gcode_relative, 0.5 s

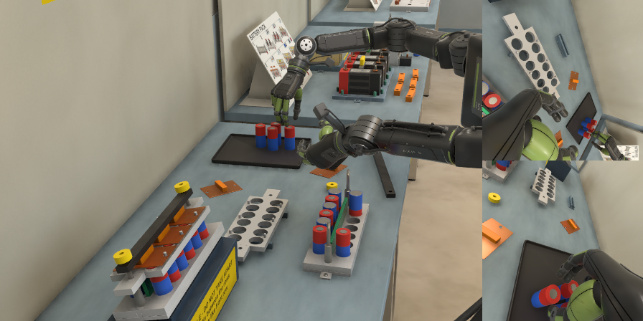R 463 -502 102, 0 0 -100, 76 65 0, 43, tips 15 18 124, 24 76 125, 6 76 125, -10 40 66, -22 39 60. L 528 -6 245, -12 -99 0, -61 7 79, 46, tips 15 -16 124, 23 -77 125, 6 -77 125, -10 -41 65, -21 -39 59. Base. Camera 922 1377 822, -15 -90 -40, -98 18 -4

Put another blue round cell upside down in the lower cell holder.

T1 G91 G1 X0.6 Y0.3 Z-8.4 A0.0 B0.0 C0.0 S43.6
